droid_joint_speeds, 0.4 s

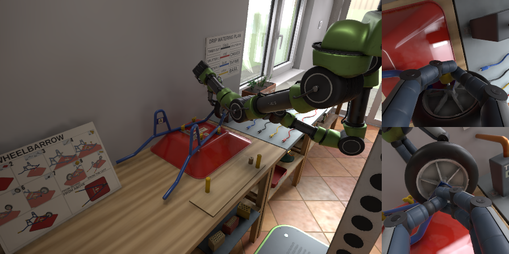R joints -15 -15 122 -121 24 -122, 577 -92 177, 98 -3 -21, -10 -94 -34, 0, tips 0 -6 138, 12 -5 142, -12 -5 142. L joints -18 52 58 53 -101 99, 686 -94 185, 3 -22 -98, -36 -91 19, 2, tips 0 15 145, 12 7 141, -12 -15 146. Torso joints 548. Base. Camera -59 967 730, 58 -66 -48, -75 -66 1

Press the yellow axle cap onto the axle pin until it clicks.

[0.00, 0.00, 0.00, 0.00, 0.00, 0.00, 0.97, 0.000, -0.054, 0.025, 0.000, 0.044, 0.024, 0.000, 0.044, 0.024, 0.00, -0.01, 0.03, 0.00, -0.01, 0.02, 1.00, 0.000, 0.000, 0.000, 0.000, 0.000, 0.000, 0.000, 0.000, 0.000, 0.000, 0.000, 0.000, 0.000]
